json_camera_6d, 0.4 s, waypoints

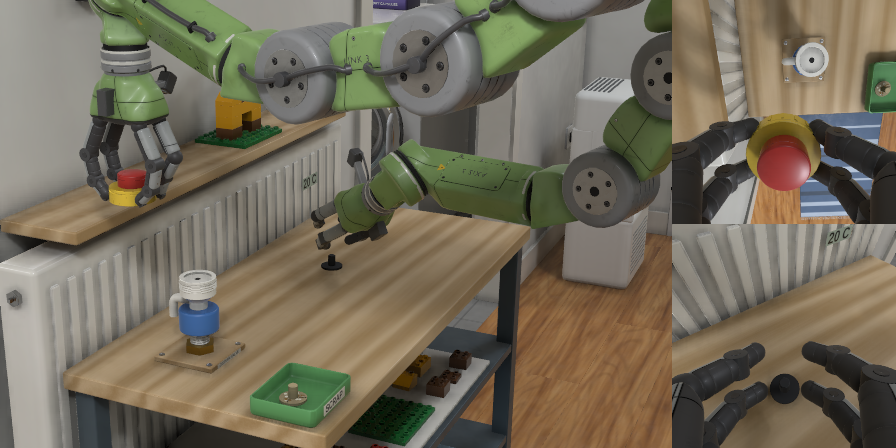R -1 11 1806, -43 33 84, 85 -16 50, 29, tips 18 -22 147, 18 22 147, -18 22 147, -18 -22 146. L -253 -43 1398, -1 95 32, 87 16 -47, 37, tips 19 26 145, 18 -27 145, -18 -28 145, -18 27 145. Base. Camera 654, 0 -95 -32
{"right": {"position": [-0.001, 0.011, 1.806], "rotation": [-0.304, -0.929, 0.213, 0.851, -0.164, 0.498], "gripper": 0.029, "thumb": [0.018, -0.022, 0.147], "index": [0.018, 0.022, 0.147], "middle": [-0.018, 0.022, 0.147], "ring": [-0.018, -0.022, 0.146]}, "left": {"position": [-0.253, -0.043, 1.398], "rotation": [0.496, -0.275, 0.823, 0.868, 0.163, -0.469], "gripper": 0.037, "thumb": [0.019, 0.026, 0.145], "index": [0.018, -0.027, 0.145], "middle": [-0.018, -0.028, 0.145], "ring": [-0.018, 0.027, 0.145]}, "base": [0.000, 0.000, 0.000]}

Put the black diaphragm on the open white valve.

{"right": {"position": [-0.011, 0.036, 1.830], "rotation": [-0.299, -0.930, 0.214, 0.855, -0.162, 0.493], "gripper": 0.029, "thumb": [0.018, -0.022, 0.147], "index": [0.018, 0.022, 0.147], "middle": [-0.018, 0.022, 0.147], "ring": [-0.018, -0.022, 0.146]}, "left": {"position": [-0.253, -0.043, 1.399], "rotation": [0.496, -0.276, 0.823, 0.868, 0.163, -0.468], "gripper": 0.022, "thumb": [0.017, -0.014, 0.124], "index": [0.021, 0.029, 0.106], "middle": [-0.015, 0.028, 0.104], "ring": [-0.015, -0.029, 0.105]}, "base": [0.000, 0.000, 0.000]}
